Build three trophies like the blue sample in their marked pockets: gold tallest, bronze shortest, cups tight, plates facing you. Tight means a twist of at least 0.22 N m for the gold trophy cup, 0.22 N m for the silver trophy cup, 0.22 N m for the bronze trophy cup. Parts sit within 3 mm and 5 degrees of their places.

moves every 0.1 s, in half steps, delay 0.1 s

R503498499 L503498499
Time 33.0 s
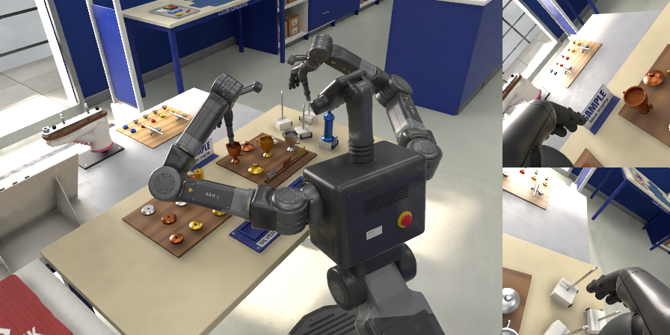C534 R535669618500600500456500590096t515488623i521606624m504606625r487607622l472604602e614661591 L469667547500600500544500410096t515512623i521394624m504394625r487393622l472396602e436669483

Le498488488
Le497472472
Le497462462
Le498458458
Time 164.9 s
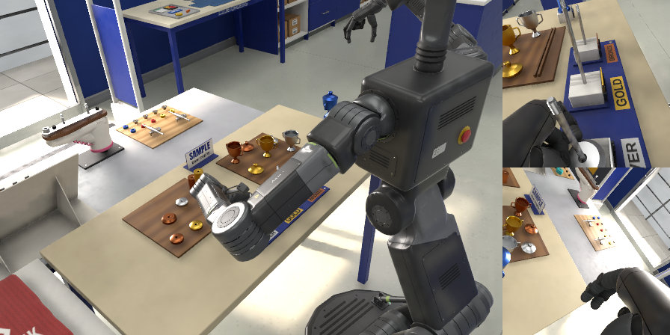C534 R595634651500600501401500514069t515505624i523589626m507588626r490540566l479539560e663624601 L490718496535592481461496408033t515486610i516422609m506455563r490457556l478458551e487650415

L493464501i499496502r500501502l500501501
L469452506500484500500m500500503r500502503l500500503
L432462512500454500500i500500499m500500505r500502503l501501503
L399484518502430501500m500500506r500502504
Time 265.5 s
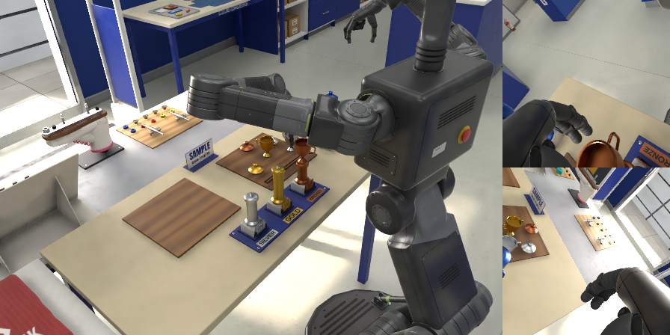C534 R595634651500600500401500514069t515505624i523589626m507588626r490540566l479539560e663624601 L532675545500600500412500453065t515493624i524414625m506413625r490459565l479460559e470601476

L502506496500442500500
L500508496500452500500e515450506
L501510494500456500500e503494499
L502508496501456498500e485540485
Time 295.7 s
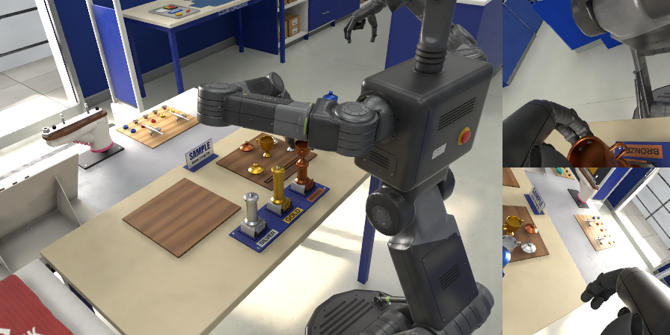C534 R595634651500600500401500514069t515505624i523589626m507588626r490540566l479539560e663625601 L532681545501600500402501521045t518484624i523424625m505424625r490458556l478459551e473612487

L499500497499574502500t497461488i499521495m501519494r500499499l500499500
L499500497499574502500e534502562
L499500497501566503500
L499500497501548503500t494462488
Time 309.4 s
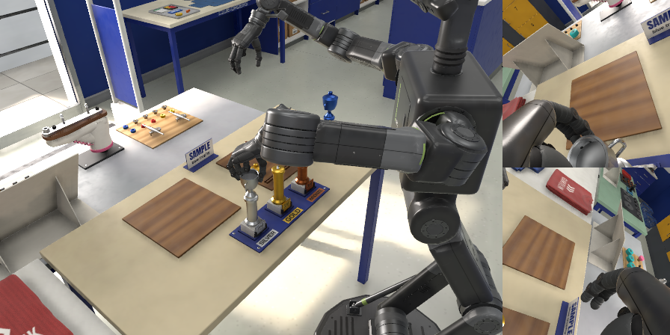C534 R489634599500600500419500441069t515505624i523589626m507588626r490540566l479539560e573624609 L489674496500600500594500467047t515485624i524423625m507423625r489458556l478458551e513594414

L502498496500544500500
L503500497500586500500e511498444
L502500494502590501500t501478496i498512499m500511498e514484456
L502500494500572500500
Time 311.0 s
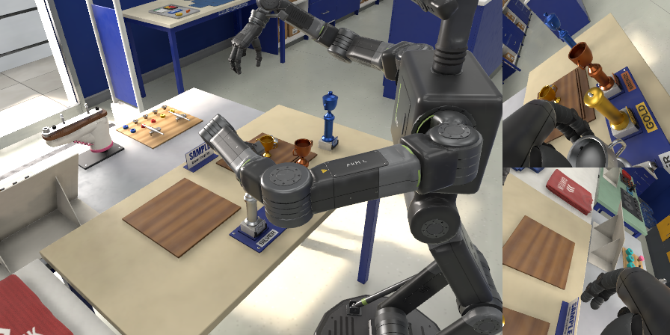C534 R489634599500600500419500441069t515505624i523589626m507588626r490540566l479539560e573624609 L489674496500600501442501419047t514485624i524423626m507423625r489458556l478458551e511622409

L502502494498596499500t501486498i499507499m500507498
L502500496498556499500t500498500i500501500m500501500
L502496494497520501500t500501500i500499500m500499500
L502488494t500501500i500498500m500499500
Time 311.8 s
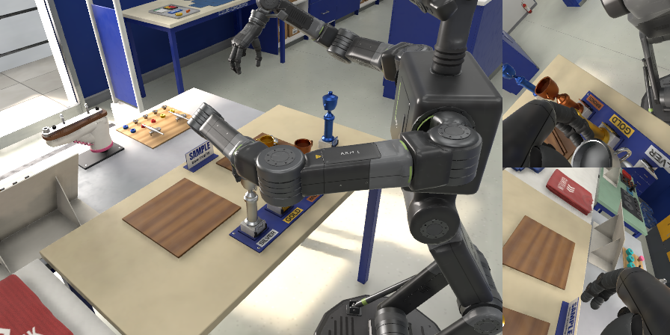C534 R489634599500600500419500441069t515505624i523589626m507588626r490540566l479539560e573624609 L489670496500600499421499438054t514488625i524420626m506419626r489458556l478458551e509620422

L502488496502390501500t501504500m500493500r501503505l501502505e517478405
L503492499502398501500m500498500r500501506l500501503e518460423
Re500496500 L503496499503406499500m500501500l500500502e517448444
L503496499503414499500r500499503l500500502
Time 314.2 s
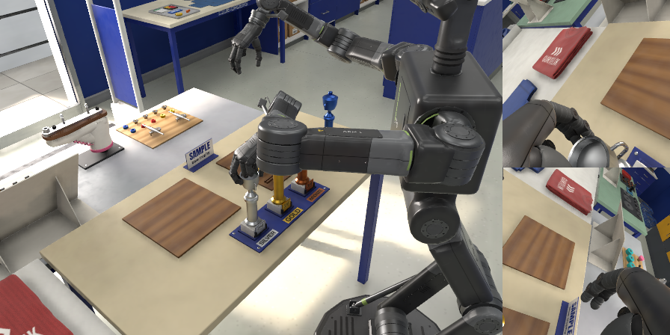C534 R489634599500600500419500441069t515505624i523589626m507588626r490540566l479539560e573624609 L489674496500600500594500533048t515486624i524423625m506424625r490460564l479461558e509607428

L502498494500612500500t501478496i499512498m500512497r500500497l501500498e510490404
L502498496500614500500l501499498
L502500496500614500500r500500497l500500498e519492415
L503500497501600498500e518484438
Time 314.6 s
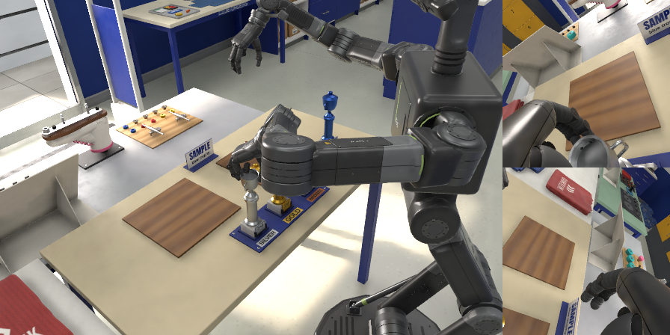C534 R489634598500600500419500441069t515505624i523589626m507588626r490540566l479539560e573624609 L489674496500600499590500456047t516486624i524424625m506424625r490460561l479460555e511605410

L503500497501584498500t500478496r500499497l500500498e514478462
L502500496501574498500
L502500496501570498500
L500500496501566498500r500499498l500499499
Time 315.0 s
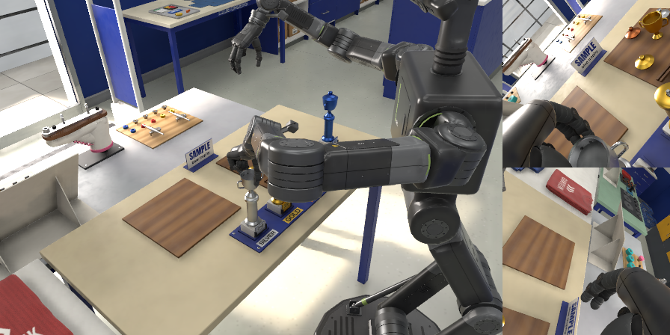C534 R489634599500600500419500441069t515505624i523589626m507588626r490540566l479539560e573624609 L489674496500600499549500413047t515486624i524424625m506424625r490459558l479460553e514601401

L499500497500564500500e495548496
L502500496500566500500e493578497
L502500496501574498500m500511498r499499499l500499499e493596512
L502500496501582498500e489584537
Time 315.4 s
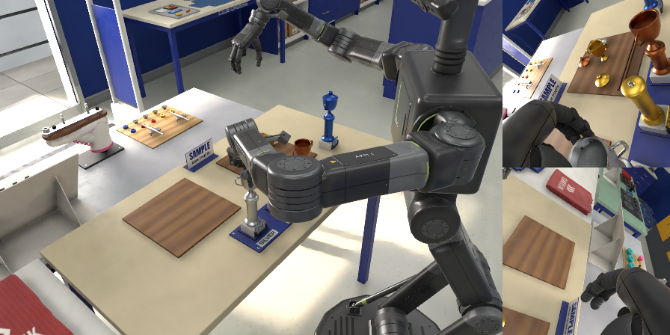C534 R489634599500600500419500441069t515505624i523589626m507588626r490540566l479539560e573624609 L489674496499600500503500400047t515486624i524424625m506424625r490458557l479459552e514610399

L502502496498592499500
L503502497498602499500
L503500497498610499500
L502502496498614499500
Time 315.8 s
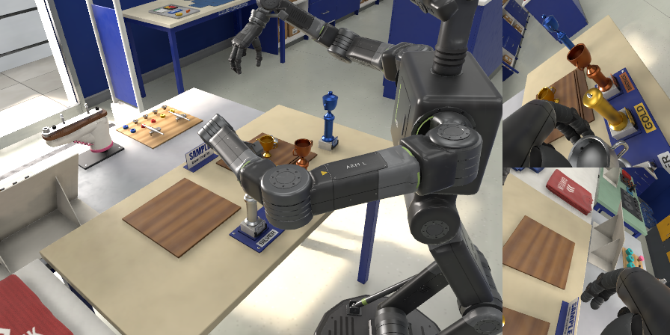C534 R489634599500600500419500441069t515505624i523589626m507588626r490540566l479539560e573624609 L489674496500600501440501420047t515485624i524424625m507424625r490458556l478459551e511623409

L502500496497594501500t500488499i499507500m500506499e492490605
L502498496497552501500t500499500i500501500m500501500
L502494494t500501500i500499500m500499500
L501488492t500501500i500498500m500498500
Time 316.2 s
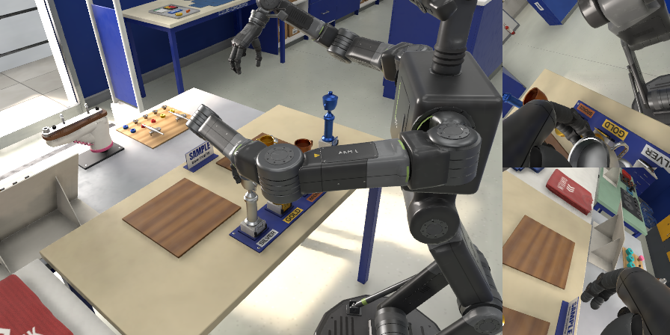C534 R489634599500600500419500441069t515505624i523589626m507588626r490540566l479539560e573624609 L489674496501600500408501461049t515487624i524423625m507423625r490458556l478459551e509623427

L502482494499480502500t500501500i500498500m500498500
L501476498499438502500t500502500i500497500m500498500
L501476498500406500500t501507500i500492500m500492500r500502502l500501502e509494404
L502480496500392500500t500505500m500491499r500502506l501502505e514488395
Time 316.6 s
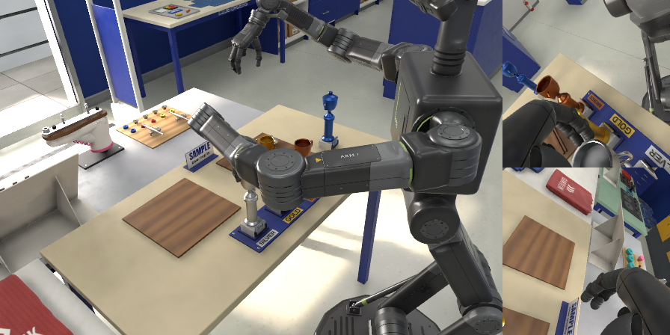C534 R489634599500600500419500441069t515505624i523589626m507588626r490540566l479539560e573624609 L489670496500600499422499437054t515489624i524420625m507420626r490458556l478459551e510622422

L502488496502392501500i499495500m500492499l500501504e516476407
L503494499502398501500m500498500e518472423
Re502498501 L502496501502406501500m500501500r500500502l500500502e516454442
L502496501504416502500r500500502
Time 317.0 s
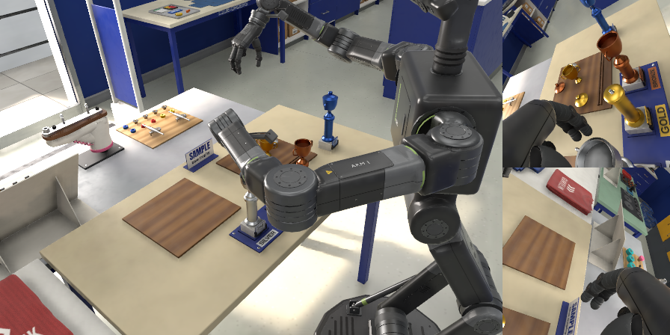C534 R489633598500600500419500441069t515505624i523589626m507588626r490540566l479539560e573624609 L489668495500600499485499401066t515493624i524414625m507411625r490460562l478460555e513618402

L503500499503424499500
L503496499503428499500m500501500r500500502l501500502e506442496
L503496497500428500500r500500502
L503498497500426500500r500500502
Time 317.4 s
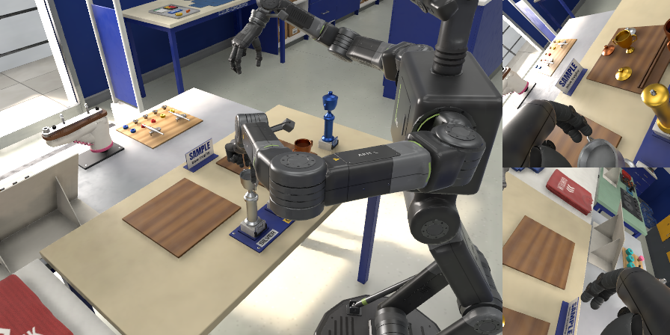C534 R489634599500600500419500441069t515505624i523589626m507588626r490540566l479539560e574624610 L489669496500600500538500408065t515494624i523414625m507413625r490460564l478460558e515607397

L503498499502424501500l500500501
L501498498502414501500
L501496498500402500500e483496560
L501500498500394500500
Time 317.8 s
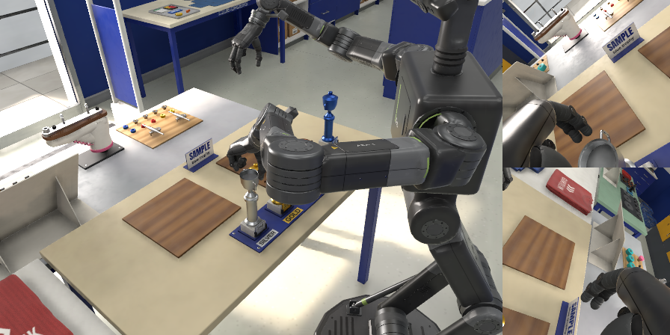C534 R489634599500600500419500441069t515505624i523589626m507588626r490540566l479539560e574624610 L489669495500600500583500444065t515494624i523414625m507413625r490460566l478460559e514603402

L502502501500390500500e482496597
L503514499500388500500
L503520499497392501500t500498500i500502500m500502500
L503522497498424499500t500492500i500507500m500507500
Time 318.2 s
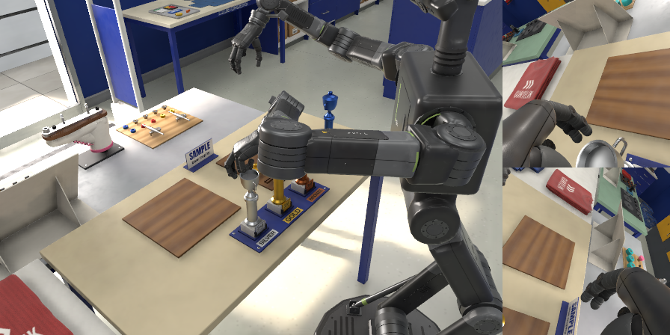C534 R489634599500600500419500441069t515505624i523589626m507588626r490540566l479539560e574624610 L489670496500600501599500517065t515494624i523414625m507413625r490460566l478460559e510603419

L503520497498464499500t500488500i500512500m500512500
L502512494t500488500i500512500m500512500
Lt500501500i500504500m500504500
Lt501493499i500500499m500500499r500500499
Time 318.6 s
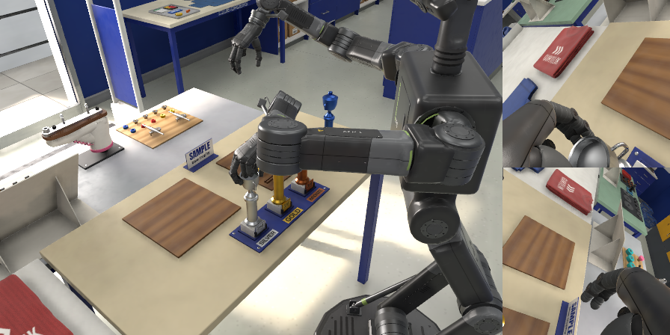C534 R489634599500600500419500441069t515505624i523589626m507588626r490540566l479539560e573624610 L489674496499600500591500541049t515487625i524423626m507423625r490460566l478460559e509608428

Lt501483498i499504499m499503499r500500497l501500498
Lt501477496i499507499m499506498
Lt501480497i499509499m500508498r500500497l501500497
L502500496500502500500t501479496i499513498m500512497r500500497
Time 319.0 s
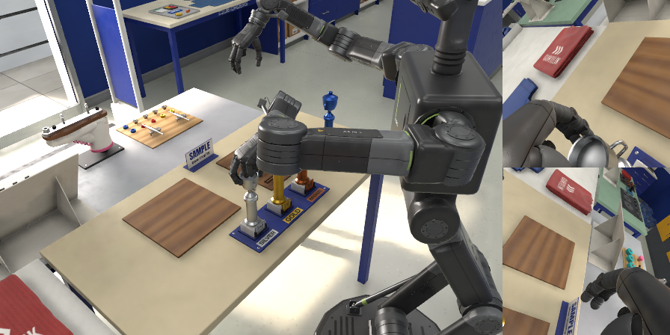C534 R489634599500600500419500441069t515505624i523589626m507588626r490540566l479539560e574624610 L489674496500600500591500541048t515484624i524421625m506422625r490460563l479460557e509608429

L502500496500532500500l501500498e501490478
L502500496500574500500r500500497l500500498
L502498496500602500500t501478496m500510498l500500498e507482414
L502498496500610500500
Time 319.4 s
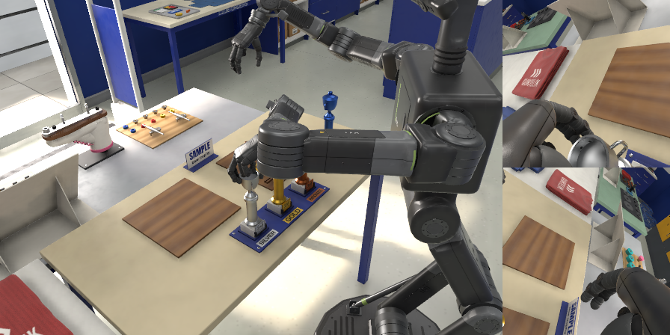C534 R489634599500600500419500441069t515505624i523589626m507588626r490540566l479539560e574623610 L489674496500600500600500509047t515485624i524423625m506423625r490460560l479460554e510606423

L502500496500610500500r500499498l500499498e516494407
L502500496501608498500
L503500497501598498500e517482444
L502500496503582499500r500499498l500499499
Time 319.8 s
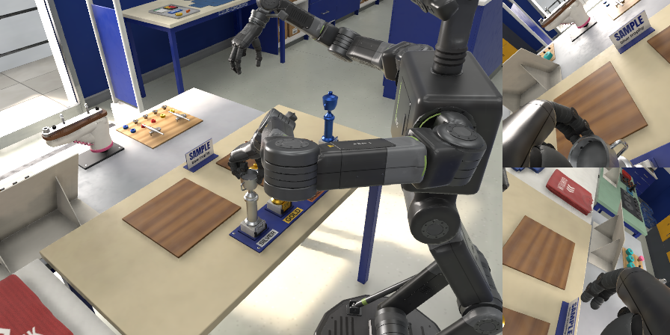C534 R489634599500600500419500441069t515505624i523589626m507588626r490540566l479539560e574623610 L489674496500600499578499437047t515484624i524422625m506423625r490459558l478459552e512604405

L502500496502570501500e509484480
L502500496500566500500
L502500496500566500500r500498499l500499499
L502500496501566498500e495562491
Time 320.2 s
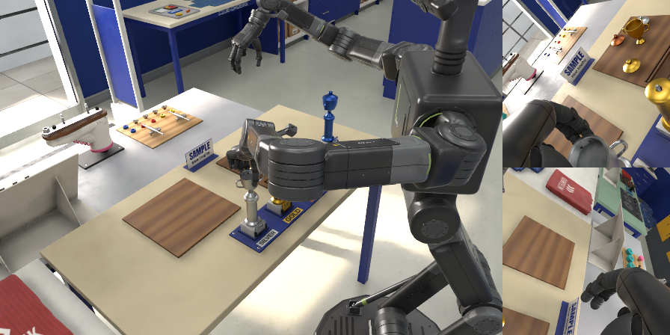C534 R489634599500600500419500441069t515505624i523589626m507588626r490540566l479539560e574623610 L489674496500600499537500407047t515484624i524422625m506423625r490458556l478459551e514601400

Re498500499 L502500496501568498500e493594495
L502500496501578498500e492608514
L502500494500588500500e489588541
L503502497498598499500
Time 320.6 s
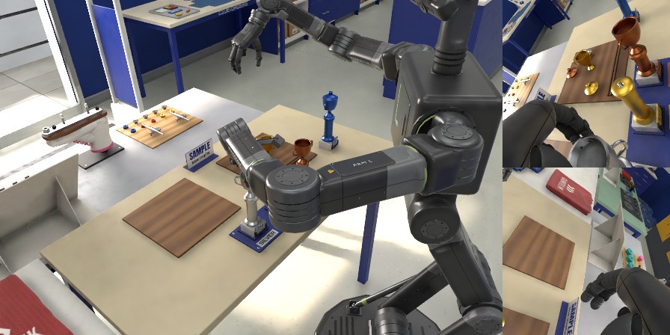C534 R489634599500600500419500441069t515505624i523589626m507588626r490540566l479539560e574624610 L489674496500600501486501401047t515484624i524422625m506423625r490457556l478458551e513617400

L503502497498606499500
L503502499498610499500
L503502497498612499500t500479496e489492617
L503500497497584501500t500490499i499505500m500505499
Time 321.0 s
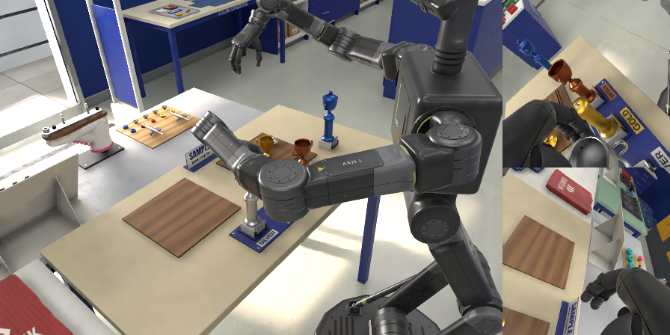C534 R489634599500600500419500441069t515505624i523589626m507588626r490540566l479539560e574624610 L489674496501600501423501437047t515484624i524423625m506423625r490457556l478458551e510625416

L502498494497542501500t501500500i500499500m500500501
L501494494t501501500m500499500
L501488494t500501500i500498500m500498500
L502480496499472502500t500502500i500498500m500498499e497486477
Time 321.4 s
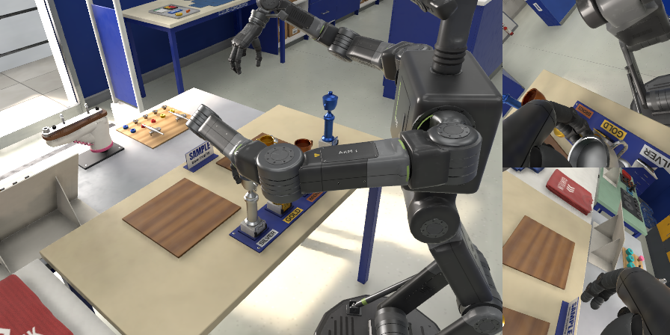C534 R489634599500600500419500441069t515505624i523589626m507588626r490540566l479539560e574623610 L489673496501600500408501461051t515486624i524421625m506421625r490457556l478458551e510623427

L503474499499430502500t500503500i500497500m500497500e500482428
L502476496500398500500t500507500i500493500m500493500r500501502l500500502e507484397
L502482496502386501500t500505500m500493500r500502506l501502505
L502486496502390501500i500497500r500502504l501503506
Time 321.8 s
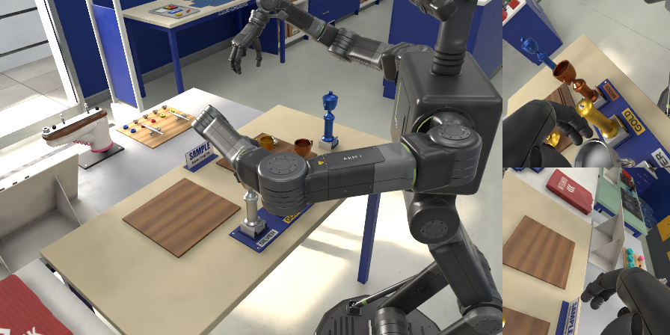C534 R489634599500600500419500441069t515505624i523589626m507588626r490540566l479539560e573624610 L489669496500600499439499421061t515491624i524415625m506415625r490458557l478458552e510620415

L503494499503400499500m500499500r500503504l500501503e518462427
L502496501503408499500r500502504l500500502
L503496499502418501500m500501500l500500502e513440471
L504498500502428501500
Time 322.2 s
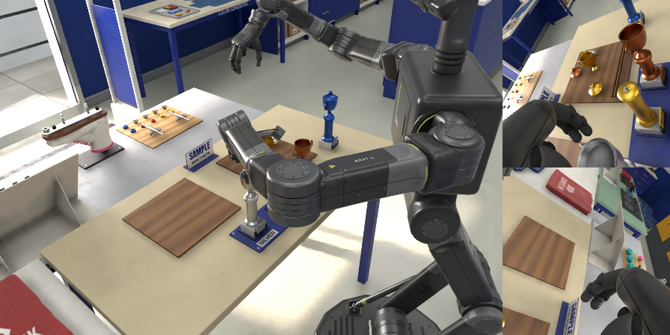C534 R489634599500600500419500441069t515505624i523589626m507588626r490540566l479539560e574623610 L489669496501600499504499400065t515493624i524414625m506413625r490461563l478460557e513613400

L503496497502430501500r500499502
L503494497502430501500l500500501e502452510
L503498497500428500500
L501498498500426500500
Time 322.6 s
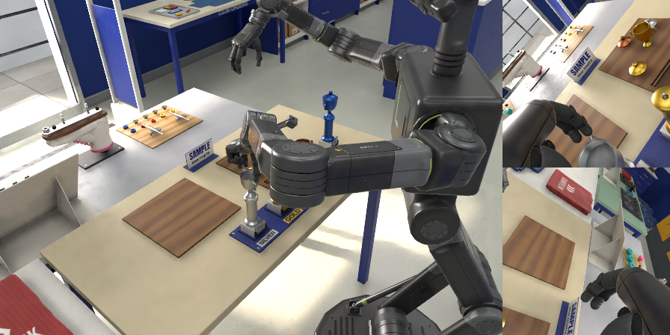C534 R489633599500600500419500441069t515505624i523589626m507588626r490540566l479539560e573624610 L489668495500600500552500414065t515493624i524414625m506413625r490460565l478460558e515602398

L500502500500416500500l501501501e488492543
L502498501502404501500
L503498499502394501500
L503502499500388500500e483500595
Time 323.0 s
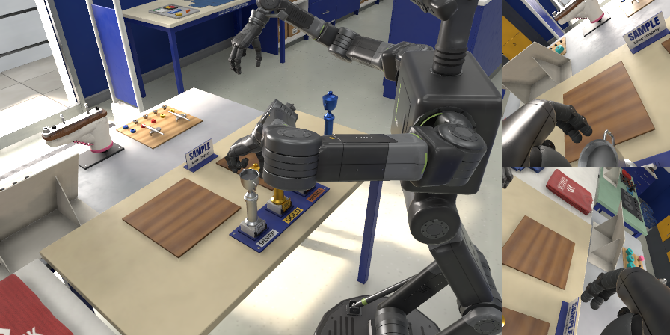C534 R489634599500600500419500441069t515505624i523589626m507588626r490540566l479539560e574624610 L489669496500600501592500461065t515493624i524414625m506413625r490460566l479461560e513599406

L501510498498386499500
L501520498498386499500t500499500i500501500e491520607
L503524497498416499500t500494500i500507500m500506500
L505520498498458499500t500488500i500512500m500512500
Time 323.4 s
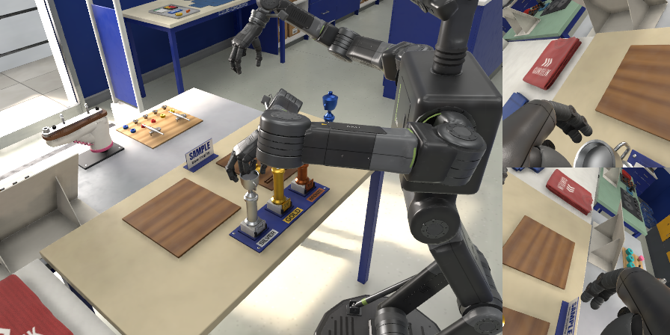C534 R489634599500600500419500441069t515505624i523589626m507588626r490540566l479539560e573624610 L489672496500600501593500538064t515493624i524414625m506413625r490460566l479461560e510602426

L504512495498488499500t500488500i500512500m500512500
Lt500499500i500507500m500511500
L502502494t500495500i499501500m500499500
Lt501485498i499504499m500501499r500500498l500500498
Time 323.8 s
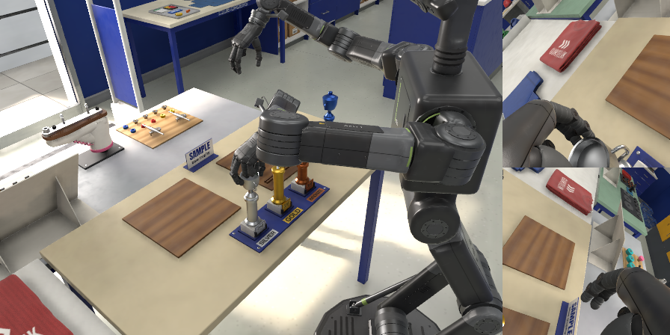C534 R489634598500600500419500441069t515505624i523589626m507588626r490540566l479539560e573624610 L489674496500600500588500547049t515488625i524424626m506424626r490460566l479461560e510604431

L503502499500528500500t502476496i499507499m500504498r500500497
L501500498500572500500t501479496m500507497l501500497e501484442
L502500494500602500500t501478496i499514498m500512497r500500497
L501500494500614500500r500500497l501499497e509486402
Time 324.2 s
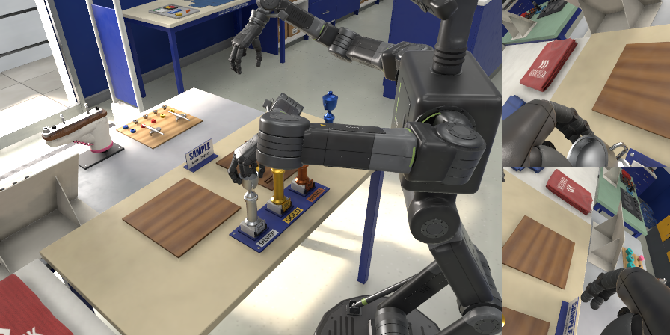C534 R489634599500600500419500441069t515505624i523589626m507588626r490540566l479539560e573624610 L489674496500600500599500517047t516484624i524422625m506422625r490460563l479461557e510603426

L502500494500614500500
L502500496500614500500t500478496r500500497l500500498
L503500497501602498500i498513498m500510498l500500498e517492435
L502500496501586498500r500499497l500500498e515476461
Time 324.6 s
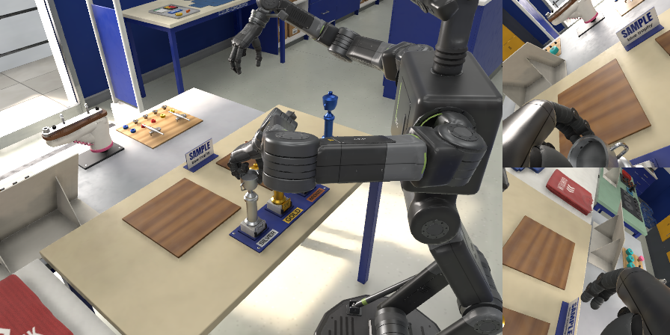C534 R489634599500600500419500441069t515505624i523589626m507588626r490540566l479539560e573624610 L489674496500600499581500441047t516484624i524423625m506423625r491460560l479460554e512601407

L502500496500574500500
L502500494502568501500
L501500494503564499500r499499499l500499499
L500500496501560498500e496546489
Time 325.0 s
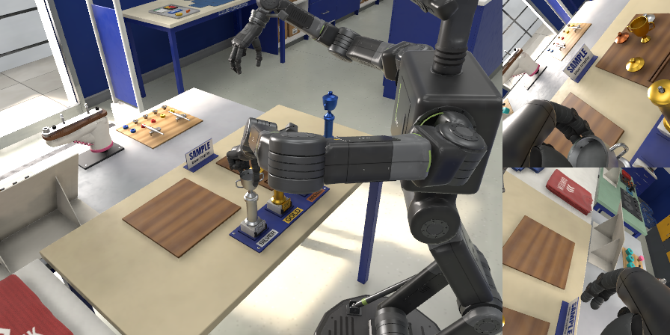C534 R489634599500600500419500441069t515505624i523589626m507588626r490540566l479539560e574624610 L489674496500600500541500409047t516484624i524423625m506422625r491459557l479460552e515598401

L499500497500560500500e492578492
Re497506497 L502500496500570500500r500499499l500499499e492604499
L502500496500582500500e491612522
L502502496500594500500
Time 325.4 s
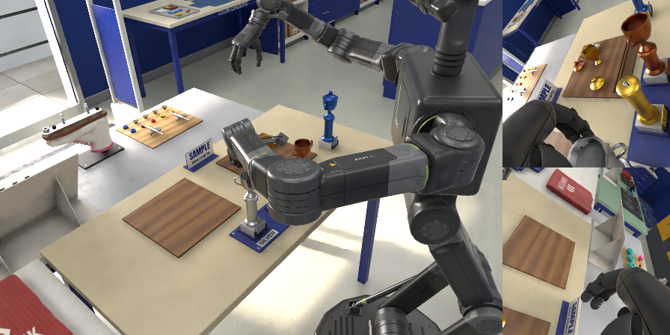C534 R490633599500600500419500441069t515505624i523589626m507588626r490540566l479539560e573625609 L489674496500600500496500400047t515484624i524423625m506422625r490458556l478459551e513612399

L502502496498602499500
L502502496498610499500
L503502497498612499500
L503500497498604499500t500484498i499509499m500508499r500499500
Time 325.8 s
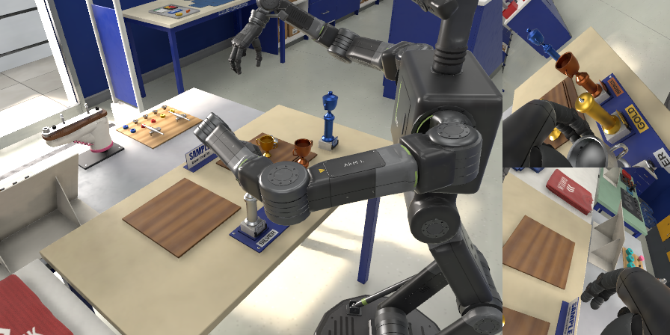C534 R489634599500600500419500441069t515505624i523589626m507588626r490540566l479539560e573624609 L489674496500600501430501429047t515484624i524423625m506422625r490458556l478458551e511624413

L502498496497566501500t500496500i500503500m500502500r500499500
L502496496t501500500i500499500m500499500r500501500
L501490494t501501500i500498500m500498500r500501500e498484506
L501484494499490502500t500501500i500498500m500498500
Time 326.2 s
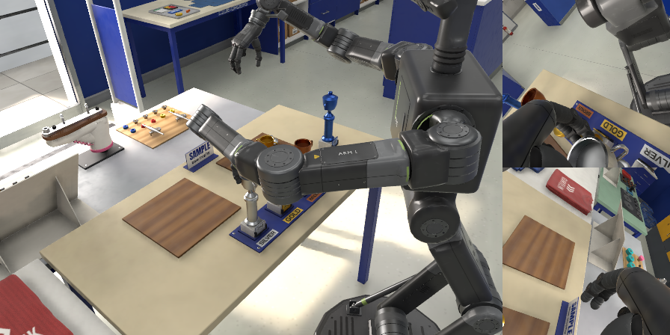C534 R489634599500600500419500441069t515505624i523589626m507588626r490540566l479539560e573624609 L489674496501600500408500461050t515486625i524422626m506421625r490458556l478458551e510624428

L502476496500452500500t500502500i500498500m500498500
L503474499500412500500t500506500i500494500m500494500r500500502l500501501
L502480496500392500500t500507500i500493500m500492500r500500504l500501503e510488395
Re502496501 L502486496502390501500t500505500r500501503l500501503
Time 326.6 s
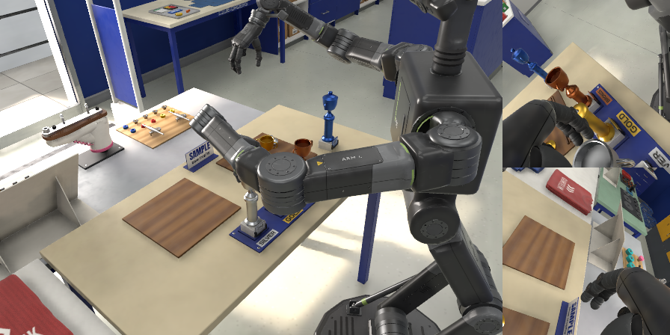C534 R489634599500600500419500441069t515505624i523589626m507588626r490540566l479539560e573625609 L489670496500600499431499427058t515490625i524417626m506416625r490458557l478459552e510622418

L501492498502396501500m500498500r500501506l501501505
L502492501504402502500m500501500l500501503
L504498500504412502500r500500504l500500503e515454454
L503496499504422502500l500500502
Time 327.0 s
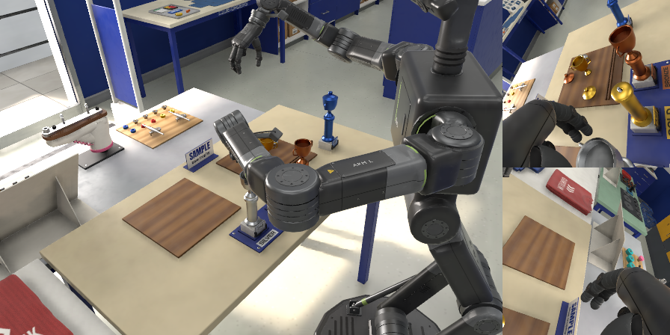C534 R489634599500600500419500441069t515505624i523589626m507588626r490540566l479539560e573624609 L489669495500600499496499400066t515493625i524413626m506413625r490460563l478460556e513616401

L503496499503426499500r500500502e507448490
L503498499501428498500l500500501e503452503
L503498497500428500500l500500501
L503498499500426500500
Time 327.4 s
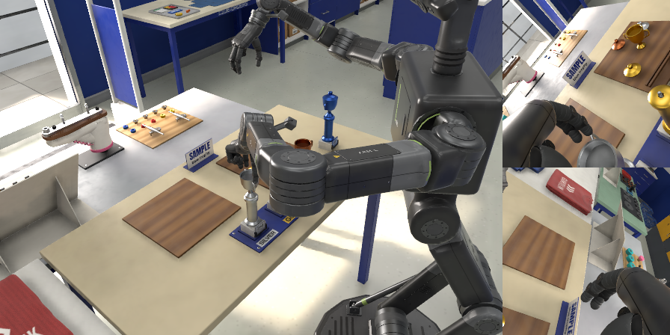C534 R489634599500600500419500441069t515505624i523589626m507588626r490540566l479539560e573624609 L489669496500600500547500412065t515493625i524413626m506413625r490460565l478460558e515606397

L501498498502416501500l501501501
L500496500502404501500e485492556
L501498498500396500500
L503502499500392500500
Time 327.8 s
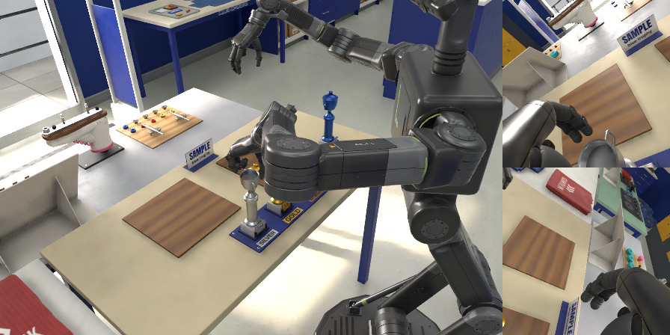C534 R489634599500600500419500441069t515505624i523589626m507588626r490540566l479539560e573624609 L489669496500600501590500456065t515493625i524413626m506413625r490460566l479461559e513603404

L503510499500388500500e484510604
L501520498498388499500e489514606
L502522496498412499500t500495500i500505500m500506500
L503520497498454499500t500490500i500510500m500511500
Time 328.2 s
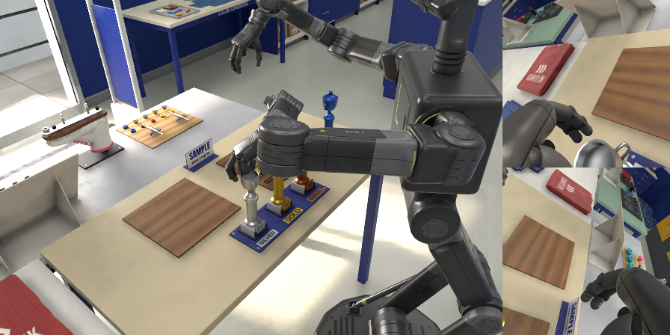C534 R489634599500600500419500441069t515505624i523589626m507588626r490540566l479539560e573624609 L489672496500600501595500531065t515493625i524413626m506413625r490460566l479461559e510605423

L504512495t500489500i500511500m500512500
L504506495t500490500i500512500m500512500
Lt500498499i499500499m500500499
Lt501488498i499502499m500503498r500500498l500499498
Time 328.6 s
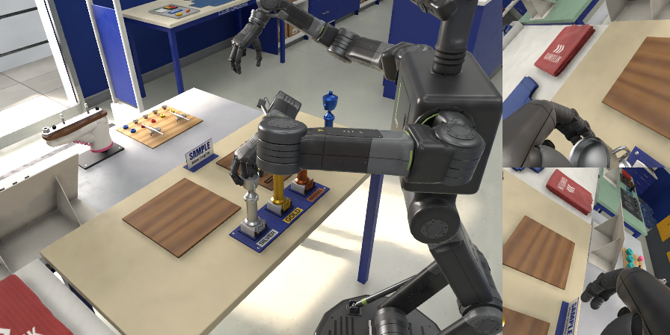C534 R489634599500600500419500441069t515505624i523589626m507588626r490540566l479539560e573624609 L489674496500600500591500542048t515487625i525424626m506424626r490460566l479461559e509607429

Lt501479496i499505498m500506497r500500497
L501500498500522500500i499508499m500508498l501500497
L502500496500564500500t501479496i499512498m500512497r500500497l501500498
L501500494500598500500r499500497l501500498e505486417
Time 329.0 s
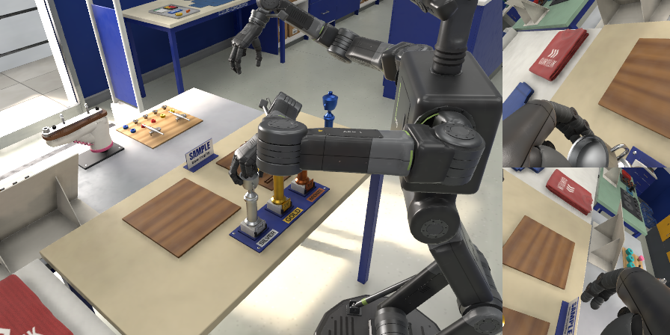C534 R489634599500600500419500441069t515505624i523589626m507588626r490540566l479539560e573624609 L489674496500600500595500532047t516484624i524422625m506423625r491460563l479461557e509607428

L502500494500610500500l500500498
L502500496500612500500r500500497l500500498e515492409
L502500496500614500500
L503500497502604501500t499479497r500499497l500499498e519484436
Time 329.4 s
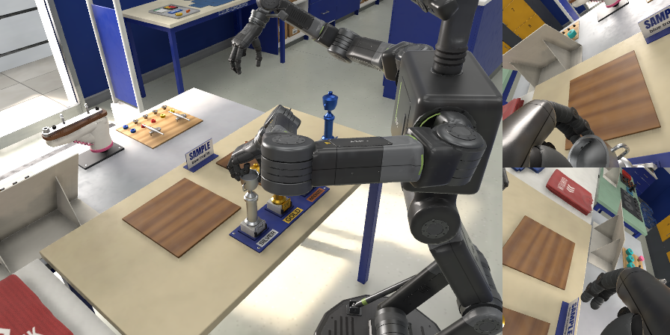C534 R489634598500600500419500441069t515505624i523589626m507588626r490540566l479539560e573624609 L489674496500600499590500456047t516485624i524423625m507423625r490460560l479460554e511605410

L502500496503586499500
L502500496501572498500
L502500496500568500500t500478496r500499499l500499498
L500500496500566500500
